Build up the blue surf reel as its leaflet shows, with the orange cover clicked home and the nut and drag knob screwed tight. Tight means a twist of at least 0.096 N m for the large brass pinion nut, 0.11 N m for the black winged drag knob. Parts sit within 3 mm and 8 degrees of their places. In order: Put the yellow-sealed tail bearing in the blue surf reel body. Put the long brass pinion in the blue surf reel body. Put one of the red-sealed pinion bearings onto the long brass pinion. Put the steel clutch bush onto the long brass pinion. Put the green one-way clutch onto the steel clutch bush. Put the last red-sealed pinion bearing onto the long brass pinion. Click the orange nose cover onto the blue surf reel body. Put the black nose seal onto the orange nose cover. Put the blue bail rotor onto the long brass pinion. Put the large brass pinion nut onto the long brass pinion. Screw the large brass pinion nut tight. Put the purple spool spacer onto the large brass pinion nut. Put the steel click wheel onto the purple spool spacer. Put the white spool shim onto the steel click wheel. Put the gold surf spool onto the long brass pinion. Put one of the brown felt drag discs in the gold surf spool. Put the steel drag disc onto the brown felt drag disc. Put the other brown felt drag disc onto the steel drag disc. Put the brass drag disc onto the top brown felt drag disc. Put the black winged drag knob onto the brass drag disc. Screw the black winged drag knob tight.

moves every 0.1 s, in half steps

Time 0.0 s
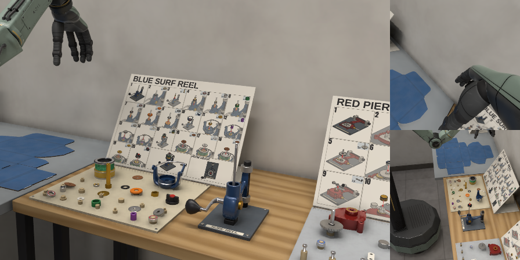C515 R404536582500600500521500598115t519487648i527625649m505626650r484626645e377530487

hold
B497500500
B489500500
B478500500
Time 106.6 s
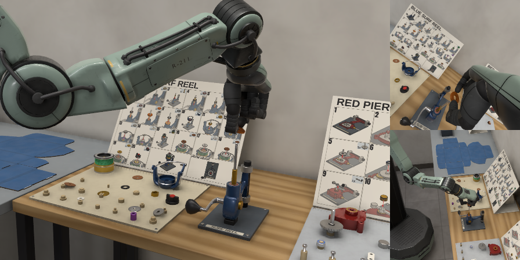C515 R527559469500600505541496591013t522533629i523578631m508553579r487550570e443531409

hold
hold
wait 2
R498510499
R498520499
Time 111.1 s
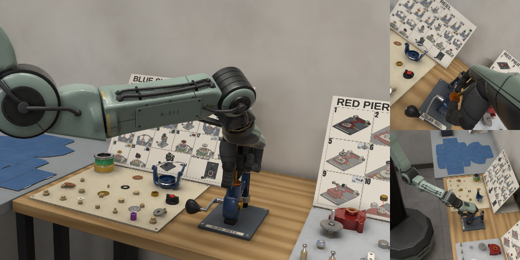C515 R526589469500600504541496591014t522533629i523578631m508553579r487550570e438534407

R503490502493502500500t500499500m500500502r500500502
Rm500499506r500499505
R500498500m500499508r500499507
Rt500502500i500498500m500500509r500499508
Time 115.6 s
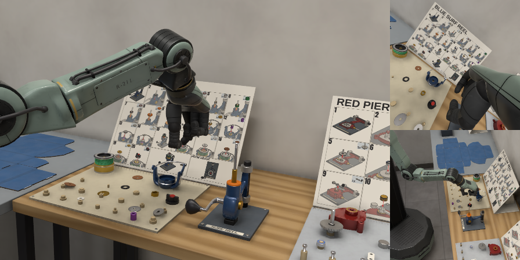C515 R495577491500600499538501592010t522536629i524577631m508553590r487548580e422541412

R431556548501498498500
R431556548501496498500
R429558546
R431556548502498501500
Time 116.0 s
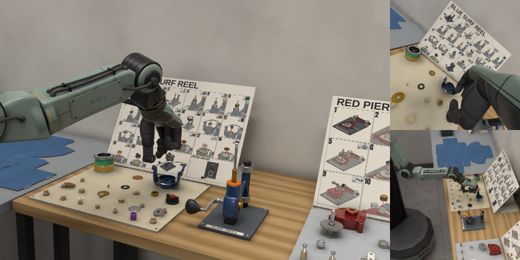C515 R479590501500600499536501593010t522536629i524577631m508553590r487548580e413544412

R431556548502498501500
R431556548
R434556543500496500500
R444552537
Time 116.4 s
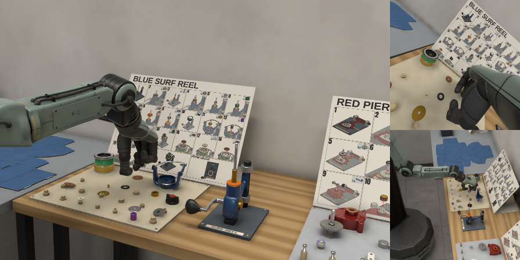C515 R464602511500600499534501594010t522536629i524577631m508553590r487548580e407545413

R462542526
R479532514
R492518504503500500500
hold
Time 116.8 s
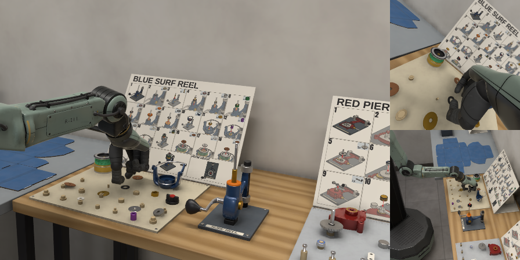C515 R460608514500600500534500594010t522536629i524577631m508553590r487548580e405545414

R500500500
hold
hold
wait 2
R500506500
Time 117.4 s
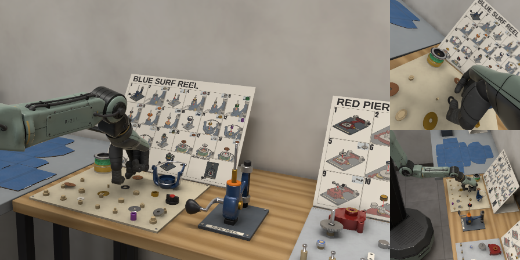C515 R460608514500600500534500594010t522536629i524577631m508553590r487548580e405545414

R500514500
R500518500
R500518500
R500516500
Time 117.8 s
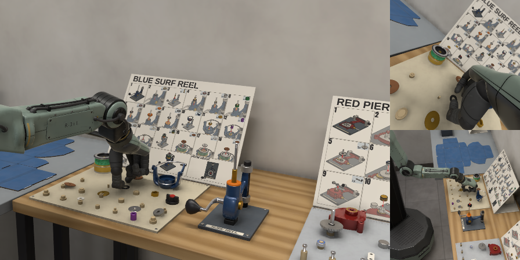C515 R460612514500600500534500594010t522536629i524577631m508553590r487548580e405545414

R500512500
hold
hold
Rt500502500i500499500
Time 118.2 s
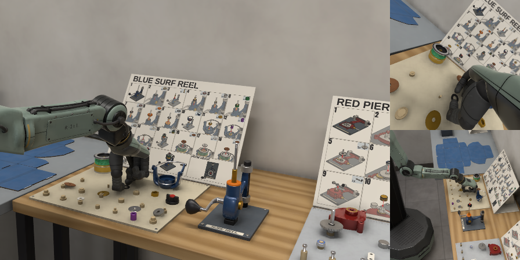C515 R460613514500600500534500594009t522536629i524576630m508553590r487548580e406545414

Rt500505500i500496501
hold
Ri500496501
Rt500501498i500499499m500500499r500500499
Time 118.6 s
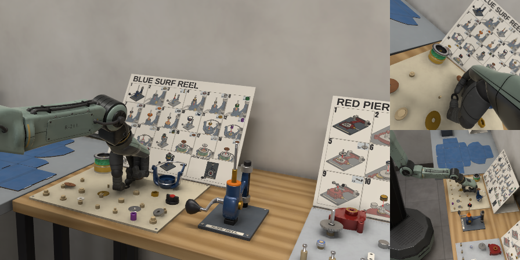C515 R460613515500600500534500594007t522538630i524574631m508553590r487548580e406545414

Rt500503497i500497498m500499496r500500497
Rr500500496
R498498499i501496499m500500496
R498492499t501504499m500500496r500500497
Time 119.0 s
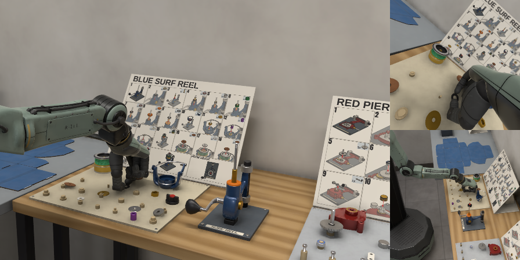C515 R460613514500600500534500594007t522537628i524574630m508552586r487548576e406545414

R500484500m500500496r500500497
R500478500t500503499i500497498m500500496r500500497
R500476500i500498499r500501498
R500474500
